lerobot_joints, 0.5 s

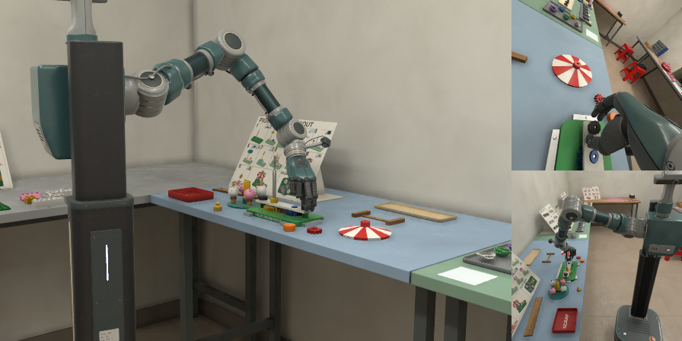R joints 134 53 107 98 -4 35 -65, -29 -608 55, 0 -2 -100, -97 24 -1, 33, tips 15 23 125, 24 71 125, 7 72 125, -10 39 64, -21 39 59. Torso joints 656. Base. Camera -1556 307 424, 89 -44 -15, -44 -90 0
{"j1.pos": 133.6, "j2.pos": 53.4, "j3.pos": 107.0, "j4.pos": 98.3, "j5.pos": -3.6, "j6.pos": 34.8, "j7.pos": -64.8, "grip.pos": 35, "thumb_x.pos": 15.0, "thumb_y.pos": 22.8, "thumb_z.pos": 124.5, "index_x.pos": 23.7, "index_y.pos": 70.6, "index_z.pos": 125.1, "middle_x.pos": 6.8, "middle_y.pos": 71.6, "middle_z.pos": 124.7, "ring_x.pos": -9.5, "ring_y.pos": 39.1, "ring_z.pos": 64.4, "little_x.pos": -21.1, "little_y.pos": 39.1, "little_z.pos": 58.9, "t1.pos": 655.6, "forward.pos": 0.0, "left.pos": 0.0, "turn_left.pos": 0.0}

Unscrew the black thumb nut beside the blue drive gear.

{"j1.pos": 136.6, "j2.pos": 68.0, "j3.pos": 97.2, "j4.pos": 73.9, "j5.pos": 26.7, "j6.pos": 77.7, "j7.pos": -33.4, "grip.pos": 35, "thumb_x.pos": 15.2, "thumb_y.pos": 22.9, "thumb_z.pos": 124.6, "index_x.pos": 23.5, "index_y.pos": 71.4, "index_z.pos": 125.0, "middle_x.pos": 6.8, "middle_y.pos": 71.5, "middle_z.pos": 124.7, "ring_x.pos": -9.5, "ring_y.pos": 40.0, "ring_z.pos": 65.3, "little_x.pos": -20.8, "little_y.pos": 39.2, "little_z.pos": 59.1, "t1.pos": 655.6, "forward.pos": 0.1, "left.pos": 0.1, "turn_left.pos": 0.0}
